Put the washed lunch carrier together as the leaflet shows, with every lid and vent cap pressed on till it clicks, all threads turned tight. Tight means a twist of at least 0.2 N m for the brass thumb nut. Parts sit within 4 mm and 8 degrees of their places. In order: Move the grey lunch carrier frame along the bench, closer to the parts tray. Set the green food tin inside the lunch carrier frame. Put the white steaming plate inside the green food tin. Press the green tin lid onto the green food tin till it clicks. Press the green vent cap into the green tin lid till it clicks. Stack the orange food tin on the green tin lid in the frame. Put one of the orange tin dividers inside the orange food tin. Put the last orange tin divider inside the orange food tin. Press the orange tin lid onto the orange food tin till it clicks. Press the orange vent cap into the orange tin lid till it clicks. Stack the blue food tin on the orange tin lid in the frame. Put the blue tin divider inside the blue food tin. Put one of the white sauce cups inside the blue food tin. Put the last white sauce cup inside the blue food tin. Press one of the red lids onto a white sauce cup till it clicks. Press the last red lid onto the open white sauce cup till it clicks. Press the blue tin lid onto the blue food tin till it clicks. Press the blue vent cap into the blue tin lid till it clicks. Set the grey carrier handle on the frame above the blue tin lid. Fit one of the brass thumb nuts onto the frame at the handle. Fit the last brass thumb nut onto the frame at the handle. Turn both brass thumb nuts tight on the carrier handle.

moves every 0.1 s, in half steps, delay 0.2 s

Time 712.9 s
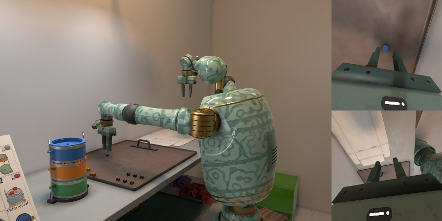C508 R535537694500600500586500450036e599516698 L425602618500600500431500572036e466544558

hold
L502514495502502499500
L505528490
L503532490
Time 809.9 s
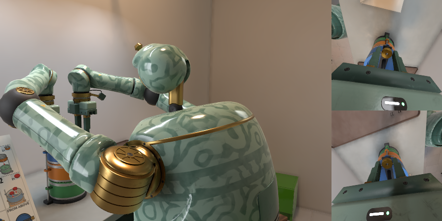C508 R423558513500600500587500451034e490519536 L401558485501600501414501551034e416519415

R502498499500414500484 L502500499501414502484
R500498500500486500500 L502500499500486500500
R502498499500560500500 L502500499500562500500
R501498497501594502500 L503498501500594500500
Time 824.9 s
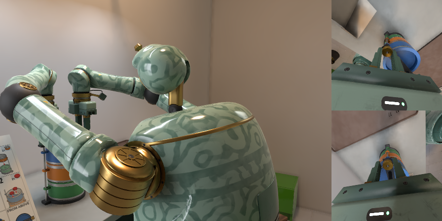C508 R423558513500600500584500446034e490519535 L401558484500600500505500600026e417516414

R502498499498444501500
R500498500500492500500
R502498499500534500500
R503498501501564502500
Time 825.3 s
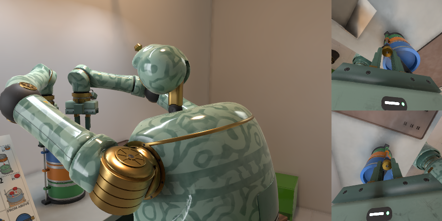C508 R423558513501600500600499496024e491517535 L401558484500600501505499600026e418516414

R501498502503576501492 L503498501
R500500500502580499490
R497500497500582500490
R494500496501580502490
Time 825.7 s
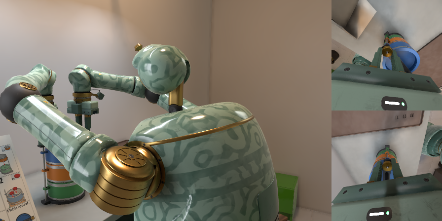C508 R424558514501600500588500453026e491518535 L400558484500600501504499600026e417516414

R493502492501580502500 L507498502499502498500
R492504490499576503500
R491504488499546503500
R491504488499516503500
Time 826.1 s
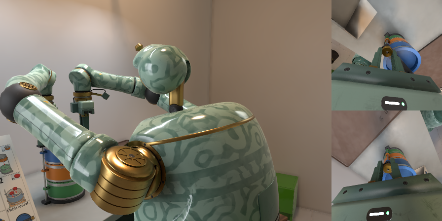C508 R425557515502600501546500411020e491519536 L400558484499600500503500600026e417516414

hold
R491506488499500503491
R491506488499500503491
R493504488499500503491
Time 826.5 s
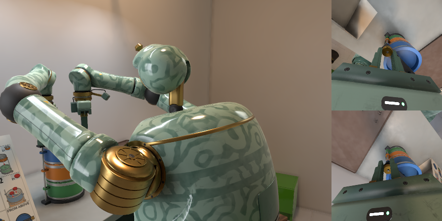C508 R425557515502600500534500406018e491519536 L400558484499600500503500600026e417516414

hold
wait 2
R499500498500500500500 L499500498500500500500
hold
hold
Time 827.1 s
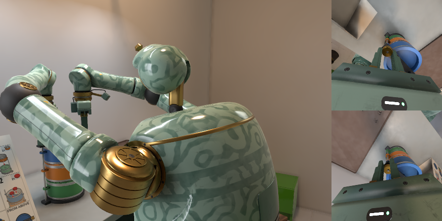C508 R425557515502600501533500406018e491519536 L400558484499600500503500600026e417516414

R498500494500500500510
hold
hold
hold
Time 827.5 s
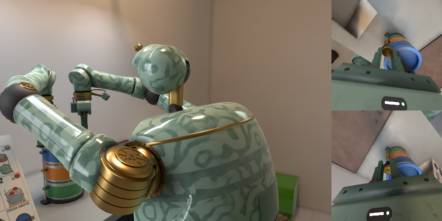C508 R425557515502600501533501406019e491519536 L400558484499600500503500600026e417516414

hold
hold
hold
hold
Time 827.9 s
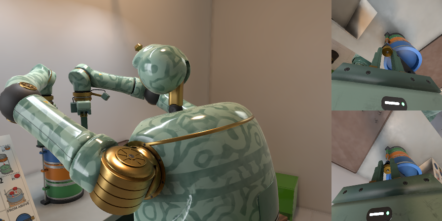C508 R425557515502600501533500406019e491519536 L400558484499600500503500600026e417516414

hold
hold
hold
hold
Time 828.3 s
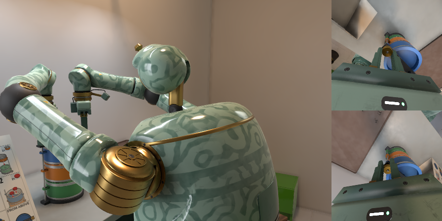C508 R425557515502600501533500406019e491519536 L400558484499600500503500600026e417516414

R500498500500500500518 L499500498500500500511
hold
hold
hold
hold
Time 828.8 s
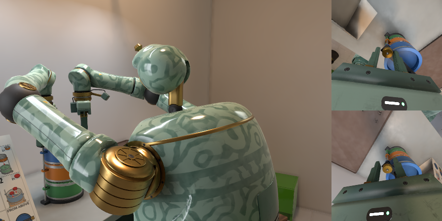C508 R424557515502600501533500406037e490519536 L399559484499600500503500600037e417516414

hold
L502498499
hold
hold
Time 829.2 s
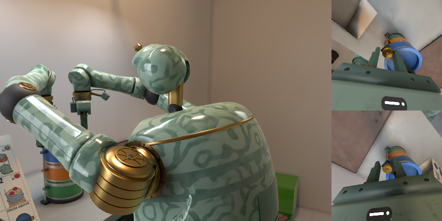C508 R424557515502600501533500406037e491519536 L399559484499600500503500600037e417516414

hold
hold
hold
hold
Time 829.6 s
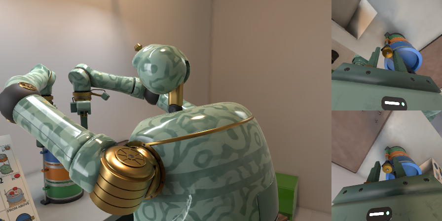C508 R424557515502600501533500406037e491519536 L400558484499600500503500600037e417516414

hold
hold
R492500497 L498498501
R485500495 L497498503500492500497
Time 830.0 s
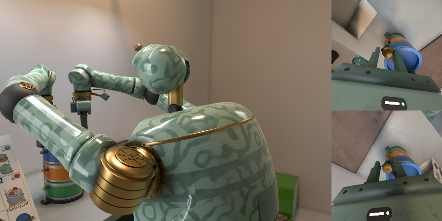C508 R424557515502600501533500406037e491519536 L400558484499600500503500600037e417516414

R483500494 L496500501500456500500
R483500496500492500497 L500500500502424499500
R490500497498460501500 L502498499503444501500
R497498499498428501500 L499498498501480502500
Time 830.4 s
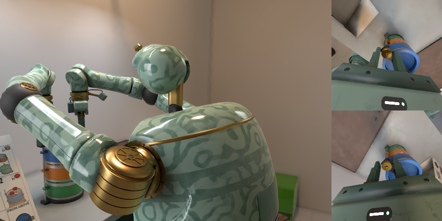C508 R422557514502600501533500406037e488519533 L399558484499600500488500599034e418516415

R502498499500412500500
R502498499500416500500
R502498499497448499500 L502500499
R500498500500482500500
